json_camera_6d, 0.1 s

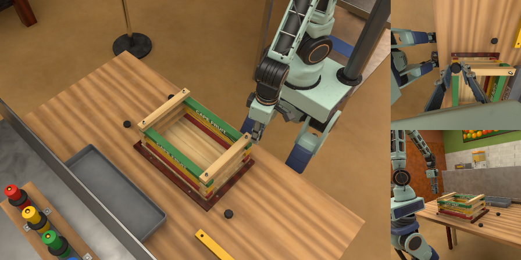R 201 14 1144, 0 58 81, -47 72 -51, 28. Base. Camera 1154, -1 -58 -81
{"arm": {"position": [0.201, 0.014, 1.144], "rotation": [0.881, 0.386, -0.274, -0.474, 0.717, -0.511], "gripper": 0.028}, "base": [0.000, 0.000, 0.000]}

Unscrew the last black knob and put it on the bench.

{"arm": {"position": [0.215, 0.036, 1.152], "rotation": [0.584, 0.660, -0.473, -0.812, 0.473, -0.341], "gripper": 0.001}, "base": [0.000, 0.000, 0.000]}
